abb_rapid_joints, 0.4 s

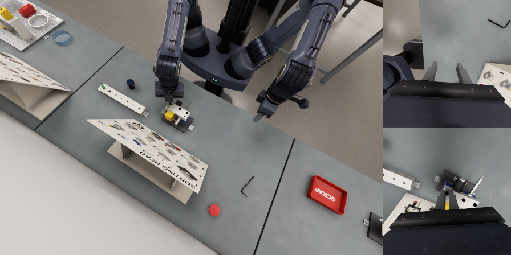R joints -41 45 -26 80 0 65 -10, 506 -31 967, -1 1 -100, -52 86 1, 8. L joints -28 8 -37 97 -16 73 86, 403 319 1057, 0 0 -100, 100 0 0, 48. Torso joints 495. Base. Camera 839 204 1648, -37 -13 -92, -50 86 9
T_ROB_R: MoveAbsJ [-41.1,45.5,-26.3,80.1,0.2,65.1,-10.4], vmax, fine, tool0;
T_ROB_R: g_MoveTo 7.8;
T_ROB_L: MoveAbsJ [-28.4,8.0,-37.3,97.4,-15.7,73.4,85.6], vmax, fine, tool0;
T_ROB_L: g_MoveTo 47.9;
Set_torso [495.2];
Set_base [0.0,0.0,0.0];

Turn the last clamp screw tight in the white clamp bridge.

T_ROB_R: MoveAbsJ [-48.2,49.3,-39.3,79.6,10.7,66.1,36.7], vmax, fine, tool0;
T_ROB_R: g_MoveTo 0.0;
T_ROB_L: MoveAbsJ [-28.4,8.0,-37.3,97.4,-15.6,73.4,85.5], vmax, fine, tool0;
T_ROB_L: g_MoveTo 47.4;
Set_base [-0.1,0.2,0.0];
